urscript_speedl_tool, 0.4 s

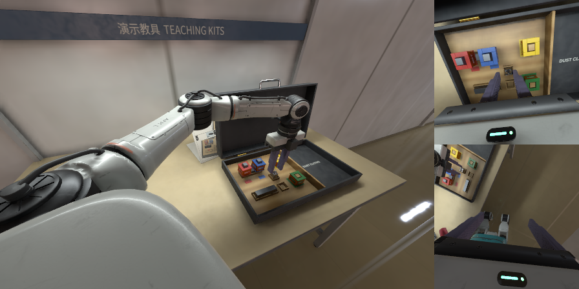R 341 61 63, 0 100 0, 66 0 -75, 128. L 238 422 426, 0 100 0, 93 0 36, 36. Base. Head 49 36. Camera 1295, 0 58 81, 100 0 0

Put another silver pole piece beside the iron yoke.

speedl(in_tool([0.000, 0.000, 0.000, 0.00, 0.00, 0.00]), a=5) # right
rq_move(0) # right
speedl(in_tool([0.025, -0.180, -0.074, 0.00, 0.08, -0.12]), a=5) # left
rq_move(183) # left
set_base([0.000, 0.000, 0.000])
set_head([0.00, 0.00])
